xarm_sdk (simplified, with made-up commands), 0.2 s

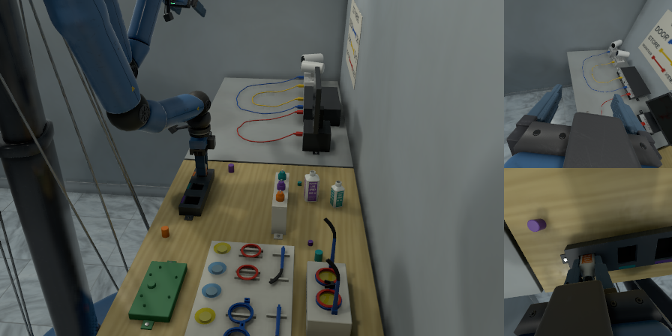R 332 136 51, 1 0 -100, -29 -96 0, 26. L 355 572 458, 49 65 -58, 80 -61 0, 94. Base. Camera 249 -1130 766, 17 85 -49, 98 -19 0
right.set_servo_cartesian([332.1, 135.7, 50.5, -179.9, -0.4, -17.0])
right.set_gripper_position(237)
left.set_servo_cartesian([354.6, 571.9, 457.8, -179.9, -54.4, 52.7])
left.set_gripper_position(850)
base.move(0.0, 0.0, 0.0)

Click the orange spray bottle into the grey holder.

right.set_servo_cartesian([332.3, 135.9, 50.2, -180.0, 0.1, -17.0])
right.set_gripper_position(373)
left.set_servo_cartesian([354.2, 571.6, 457.8, -179.9, -54.4, 52.7])
base.move(-0.1, -0.1, 0.0)
